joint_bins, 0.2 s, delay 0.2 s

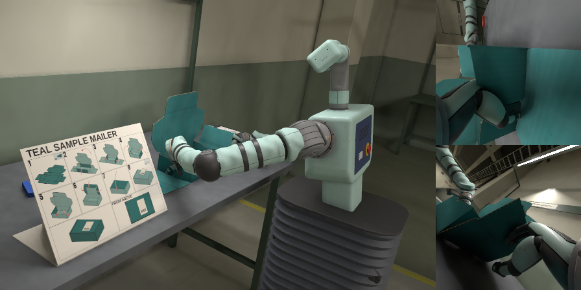R joints 33 41 -24 89 142 -32 -80, 589 -131 842, 47 66 -58, 34 47 81, 45, tips 13 10 104, 18 67 105, 4 68 105. L joints 58 59 -54 89 102 -40 -71, 613 186 794, 62 -3 -78, 9 100 4, 0, tips 14 -22 103, 17 -32 101, 4 -32 101. Torso joints 179. Base. Camera -280 1414 1441, 47 -82 -32, -84 -53 14

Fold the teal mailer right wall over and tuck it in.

141 122 125 116 131 108 138 142 128 128 128 128 128 128 128 128 128 128 127 128 127 128 128 127 0 128 128 128 128 128 128 128 128 128 129 128 128 128
